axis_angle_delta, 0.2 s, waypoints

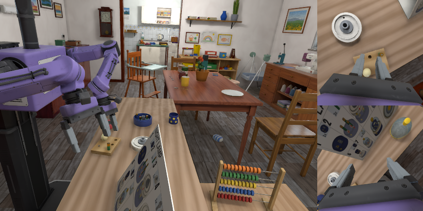R 446 -413 1002, 31 -15 -94, -63 -77 -9, 94. L 431 -119 873, 29 -20 -94, -58 -81 0, 34. Base. Camera 643 -925 1328, 0 93 -37, 100 2 5

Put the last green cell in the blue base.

right position: 0.0 0.0 0.0
left position: -1.6 -3.6 0.0; rotation: -0.30 -0.04 0.95 1.3
